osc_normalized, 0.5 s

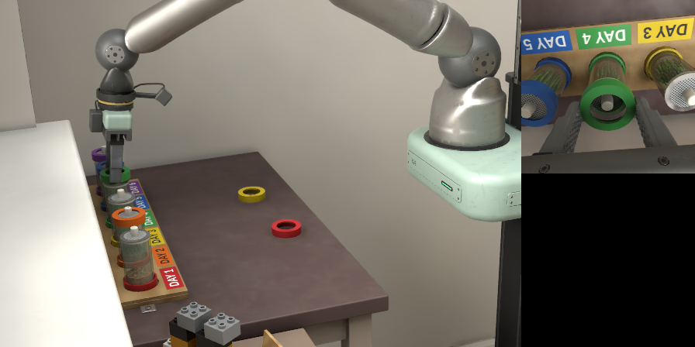R 726 -67 122, 14 0 -99, 0 100 0, 54. Camera 842 1422 659, -24 -90 -36, -96 28 -5

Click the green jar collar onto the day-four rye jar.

[0.006, -0.003, -0.040, 0.000, 0.000, 0.000, 0.17]
